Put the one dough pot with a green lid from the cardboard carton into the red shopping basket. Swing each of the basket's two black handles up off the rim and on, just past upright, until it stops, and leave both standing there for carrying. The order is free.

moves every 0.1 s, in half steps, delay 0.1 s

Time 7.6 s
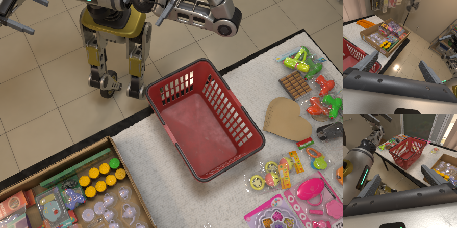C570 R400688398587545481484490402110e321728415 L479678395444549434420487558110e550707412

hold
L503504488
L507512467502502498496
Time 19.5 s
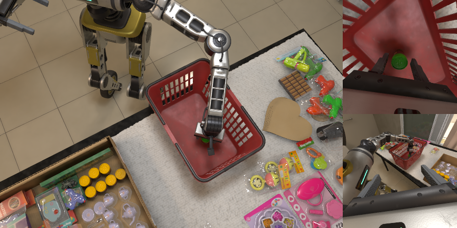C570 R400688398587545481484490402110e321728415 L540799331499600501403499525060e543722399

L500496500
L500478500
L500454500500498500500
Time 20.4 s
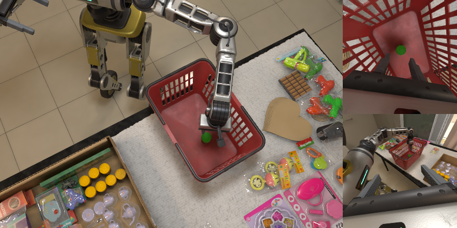C570 R400688398587545481484490402110e321728415 L542770331500600496400501506051e547713405

L516396499494468499500
L522398498494468499495
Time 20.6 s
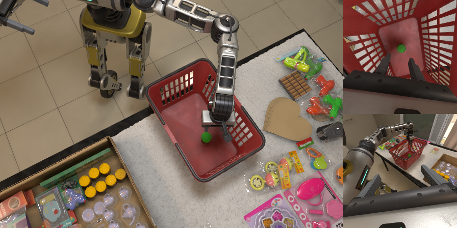C570 R400688398587545481484490402110e321728415 L543759331501600493400501494048e548711406

L538410499494466499500
L556428501492464499494
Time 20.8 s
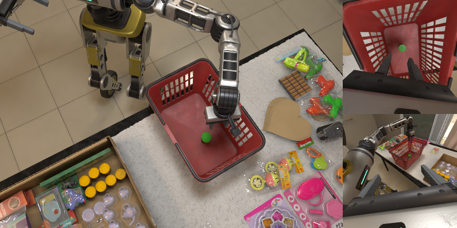C570 R400688398587545481484490402110e321728415 L547746331503599490402501478043e548709406

L580458501492466499500
L599484501494470499495
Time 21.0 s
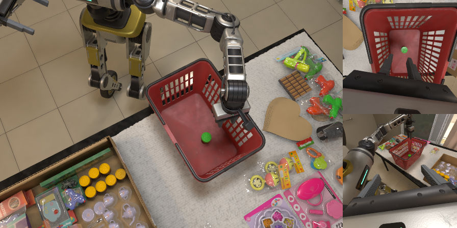C570 R400688398587545481484490402110e321728415 L556740331505599488406500466037e548708406

L604508501494474499500
L599520501496480496500
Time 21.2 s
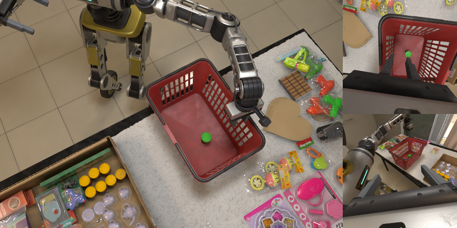C570 R400688398587545481484490402110e321728415 L567741331506599486410500456032e548708406

L579520503496486496500
L552516501498490498500
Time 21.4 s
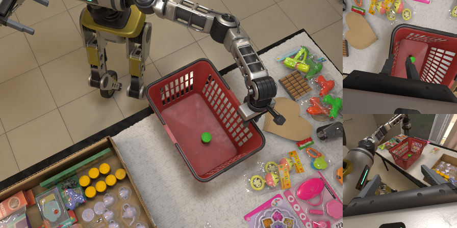C570 R400688398587545481484490402110e321728415 L574742331508599486412500452032e548708405

L528508499498494498500
L510504497500498498497
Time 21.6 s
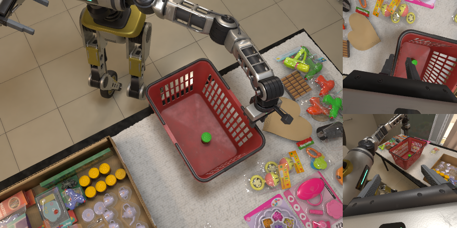C570 R400688398587545481484490402110e321728415 L579744332508599485414500449032e547709404

L504500500500500498500
hold
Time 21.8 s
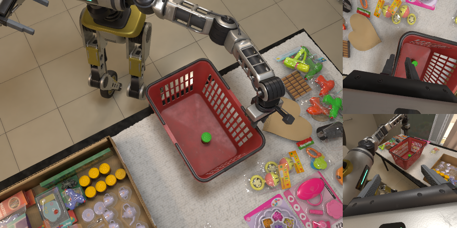C570 R400688398587545481484490402110e321728415 L579744331509599485414500449029e547709403

hold
hold
L506518497506500503500
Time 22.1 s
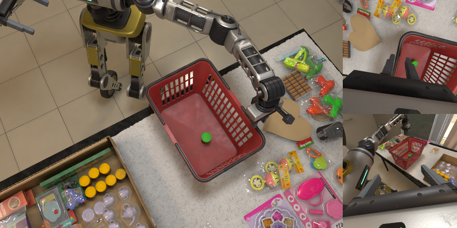C570 R400688398587545481484490402110e321728415 L579744331509598485414500449029e547709404

L512536497511500507495
L510544497511500507500
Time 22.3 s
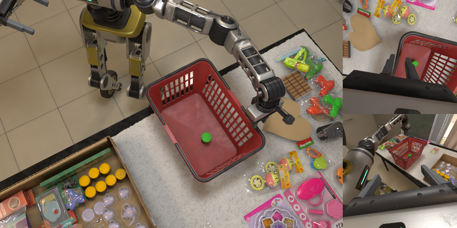C570 R400688398587545481484490402110e321728415 L580746331507599488414500449026e545710399

L506540499508500503500
L502528500
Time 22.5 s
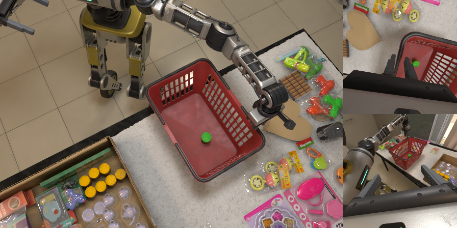C570 R400688398587545481484490402110e321728415 L581751331505600491414500449024e543711397

L502520500502502500488
L502512502500500500500
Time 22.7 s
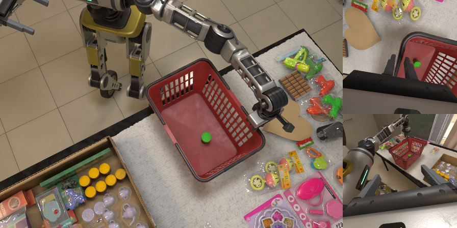C570 R400688398587545481484490402110e321728415 L581754331505600493414500449013e543711396

L500508500
L502506500
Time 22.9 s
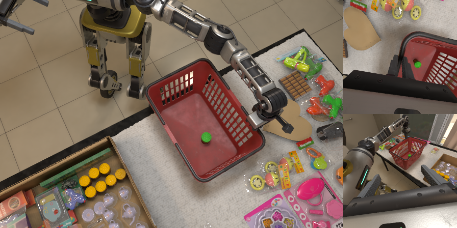C570 R400688398587545481484490402110e321728415 L581755331504600493414500449013e543712397

L502508500
hold
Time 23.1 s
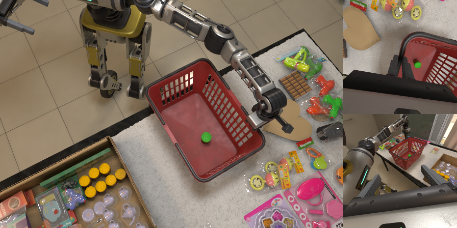C570 R400688398587545481484490402110e321728415 L581755331504600492414500449013e543712397

hold
L500506500500500500496
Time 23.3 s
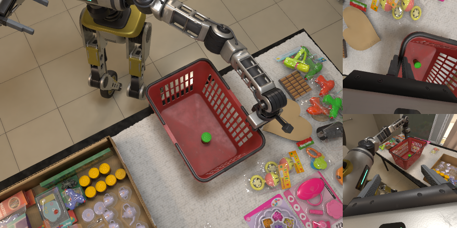C570 R400688398587545481484490402110e321728415 L581755331504600492414500449013e543712397

hold
hold
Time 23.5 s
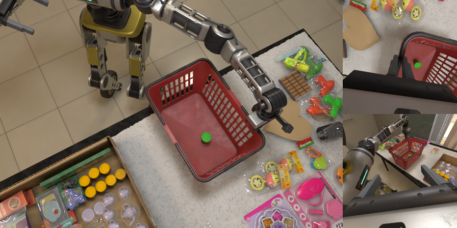C570 R400688398587545481484490402110e321728415 L581755331504600492414499449010e543712397

hold
L502506502502500500497
hold
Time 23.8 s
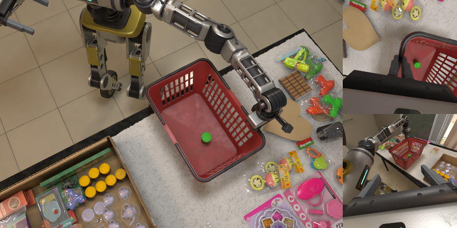C570 R400688398587545481484490402110e321728415 L581755331504600492414500449010e543712397

hold
L502498500494500497500
